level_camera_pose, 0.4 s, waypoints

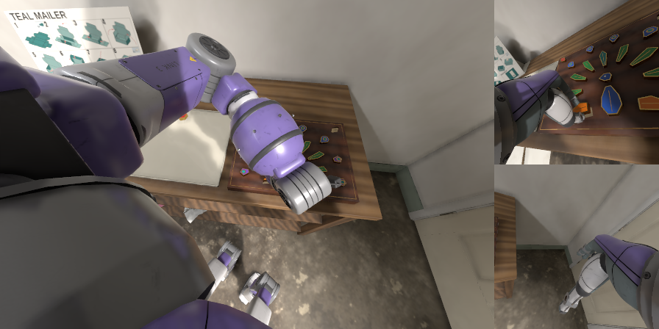R 477 174 -32, 0 100 0, 73 -1 68, 96, tips 15 -12 123, 21 106 124, 4 106 125, -13 107 122. L 78 461 204, 0 100 1, 29 1 -96, 6, tips 15 -32 124, 16 -62 125, 7 -45 63, -10 -43 56. Base. Head 37 62. Camera 516, 0 88 47, 100 0 0
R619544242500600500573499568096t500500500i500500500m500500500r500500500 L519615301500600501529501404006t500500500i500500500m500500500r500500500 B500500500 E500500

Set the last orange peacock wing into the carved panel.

L520616301500600500529500404000t502482494i502515495 E499500
